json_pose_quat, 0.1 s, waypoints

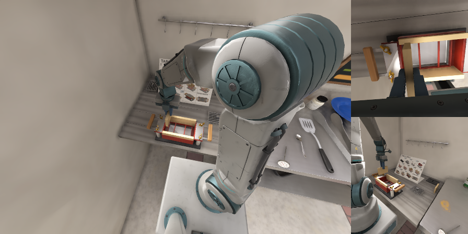R 362 271 212, 0 0 -100, -4 -100 0, 13. Base. Camera -6 164 719, 56 11 -82, 19 -98 0
{"arm": {"position": [0.362, 0.271, 0.212], "rotation": [0.001, -1.000, 0.020, -0.001], "gripper": 0.013}, "base": [0.000, 0.000, 0.000]}

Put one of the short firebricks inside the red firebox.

{"arm": {"position": [0.350, 0.289, 0.192], "rotation": [0.002, -1.000, 0.018, 0.001], "gripper": 0.000}, "base": [0.000, 0.000, 0.001]}
